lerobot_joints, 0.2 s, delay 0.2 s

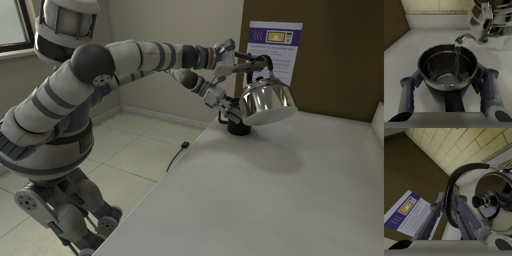R joints 154 2 58 71 -131 -36 -39, 665 62 268, 95 29 -10, 13 -68 -72, 12. L joints 132 41 74 101 44 42 71, 638 114 78, 87 -28 -41, -31 -95 0, 89. Torso joints 381. Camera 527 -708 421, -8 89 -45, 100 10 2
{"right_j1.pos": 154.4, "right_j2.pos": 2.5, "right_j3.pos": 58.3, "right_j4.pos": 71.3, "right_j5.pos": -131.1, "right_j6.pos": -35.8, "right_j7.pos": -38.7, "right_grip.pos": 10, "left_j1.pos": 131.9, "left_j2.pos": 40.7, "left_j3.pos": 73.6, "left_j4.pos": 100.8, "left_j5.pos": 44.1, "left_j6.pos": 41.9, "left_j7.pos": 70.7, "left_grip.pos": 74, "t1.pos": 380.8}

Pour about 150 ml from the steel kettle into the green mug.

{"right_j1.pos": 154.7, "right_j2.pos": 2.4, "right_j3.pos": 58.0, "right_j4.pos": 71.5, "right_j5.pos": -131.0, "right_j6.pos": -35.8, "right_j7.pos": -39.6, "right_grip.pos": 0, "left_j1.pos": 131.9, "left_j2.pos": 40.8, "left_j3.pos": 73.6, "left_j4.pos": 100.9, "left_j5.pos": 44.3, "left_j6.pos": 41.9, "left_j7.pos": 70.7, "left_grip.pos": 65, "t1.pos": 381.2}
